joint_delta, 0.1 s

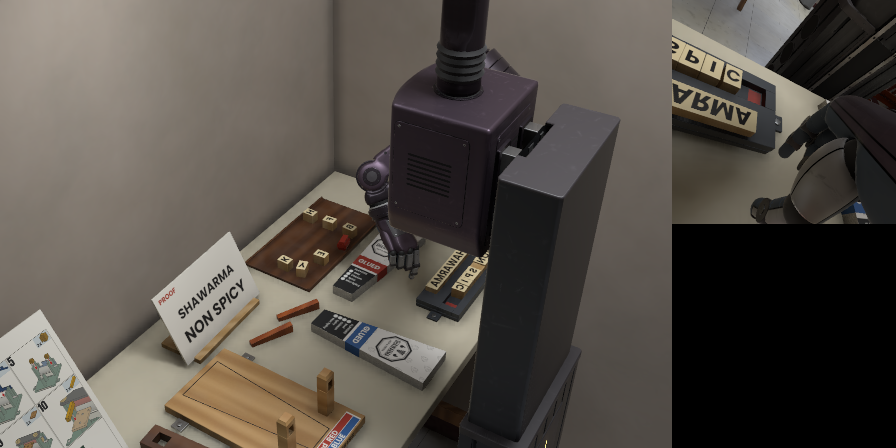R joints 37 58 -85 98 90 -72 -121, 237 -240 64, -1 -1 -100, -90 43 0, 25, tips 13 13 104, 13 65 106, 6 37 62, -9 34 53, -18 32 49. Torso joints 841. Base. Camera -364 965 1151, 43 -68 -59, -85 -53 -1

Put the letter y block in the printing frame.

R524449539403567511544499t500500500i500500500m500500499r500500501l500500500 B500500500
